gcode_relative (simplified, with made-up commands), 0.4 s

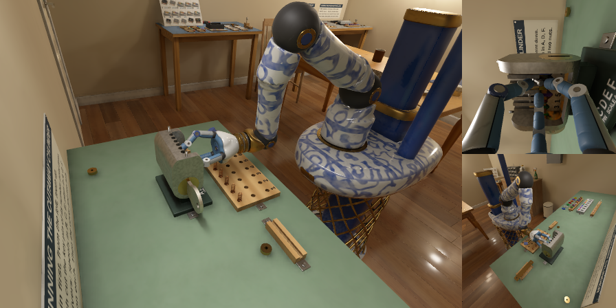R 570 -87 107, 100 -4 -1, 1 50 -86, 21, tips 0 -18 147, 16 9 146, -16 9 146. Base. Camera 767 443 514, -44 -69 -58, -87 49 7

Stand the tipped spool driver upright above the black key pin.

G91 G1 X3.6 Y0.0 Z-0.3 A0.0 B0.0 C0.0 S20.3
